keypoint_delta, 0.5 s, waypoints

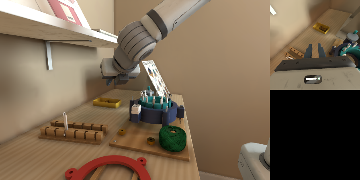R -80 87 514, -37 55 75, 90 2 43, 20. Base. Camera 1060, 1 22 98, 100 -3 0

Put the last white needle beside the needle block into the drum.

R288582385611500542618498497 B500500500
